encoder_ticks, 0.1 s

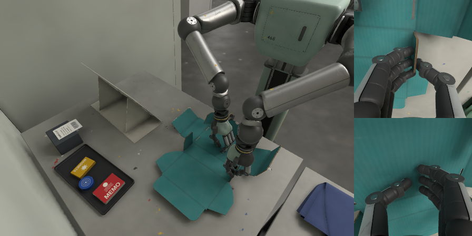R joints 90 18 -114 92 -50 -5 72, 545 -6 818, 13 23 -96, -3 97 23, 11, tips 0 -11 139, 23 16 144, 0 18 146, -23 18 146. L joints 97 11 -123 64 -62 19 58, 646 118 864, 3 0 -100, -2 100 -1, 0, tips 0 10 145, 23 -7 147, 0 -6 147, -23 0 145. Torso joints 736. Base. Camera 1096 234 1583, -52 -48 -71, -66 75 -3
3067,2254,746,3093,1476,1995,2867,11,0,-11,139,23,16,144,0,18,146,-23,18,146,3155,2170,644,2779,1340,2262,2703,0,0,10,145,23,-7,147,0,-6,147,-23,0,145,736,0,0,2048

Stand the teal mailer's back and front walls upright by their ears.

3050,2246,736,3082,1489,1981,2862,19,0,-19,144,23,18,146,0,18,146,-23,17,147,3174,2209,664,2873,1342,2203,2744,0,0,-3,139,23,3,143,0,3,143,-23,0,145,735,0,0,2048
